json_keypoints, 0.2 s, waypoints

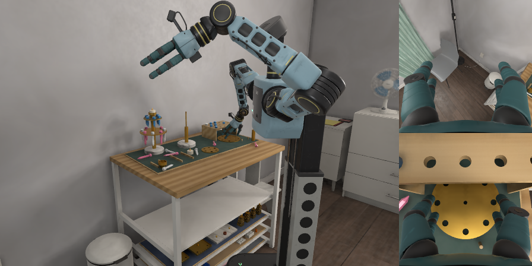R 153 -694 50, 33 -38 -86, -76 -65 0, 107, tips 19 -62 131, 19 62 131, -19 62 131, -19 -61 131. L 484 428 567, 84 0 -54, 0 -100 0, 112, tips 19 66 131, 19 -66 131, -19 -66 131, -19 66 131. Base. Camera 357 1202 606, 1 -96 -28, -100 -1 0
{"right": {"points": [112.9, -647.7, 153.0, 201.0, -652.2, 49.7, 104.7, -735.3, 49.5], "thumb": [18.6, -61.6, 131.1], "index": [18.6, 61.8, 131.3], "middle": [-18.6, 61.7, 131.2], "ring": [-18.6, -61.2, 130.9]}, "left": {"points": [383.5, 428.3, 632.0, 484.0, 362.1, 566.8, 484.2, 493.8, 566.6], "thumb": [18.6, 66.1, 131.0], "index": [18.6, -66.1, 131.0], "middle": [-18.6, -66.1, 131.0], "ring": [-18.6, 66.1, 131.0]}, "base": [0.0, 0.0, 0.000]}

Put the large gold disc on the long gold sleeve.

{"right": {"points": [127.3, -664.1, 139.0, 215.9, -668.9, 36.4, 120.1, -751.6, 35.6], "index": [18.6, 61.7, 131.4], "middle": [-18.6, 62.6, 131.5], "ring": [-18.6, -61.3, 130.8]}, "left": {"points": [383.6, 428.3, 631.9, 484.1, 362.2, 566.6, 484.4, 493.9, 566.5]}, "base": [0.1, 0.1, 0.001]}
